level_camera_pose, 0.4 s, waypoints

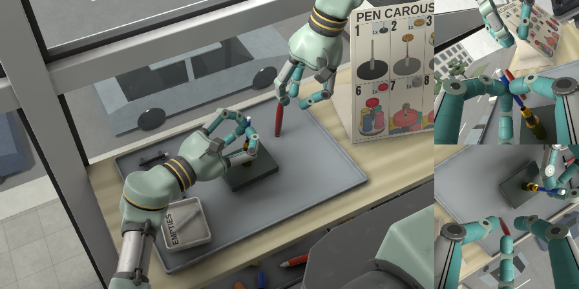R 130 661 648, -24 96 -12, -82 -13 56, 22, tips 0 -19 147, 16 10 147, -17 9 147. L 42 699 613, 75 0 67, 67 -1 -75, 3, tips 0 12 133, 7 -5 133, -6 -5 134. Base. Camera 832, -2 78 63, 100 2 0
R533665412476596488418487556022t500500500i500500500m500500500 L511675403575500567567499425003t500500500i500500500m500500500 B500500500

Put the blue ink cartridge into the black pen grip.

R533665412476596487418486556023 L510676403574500567567499426000t500492495i490507491m510507491
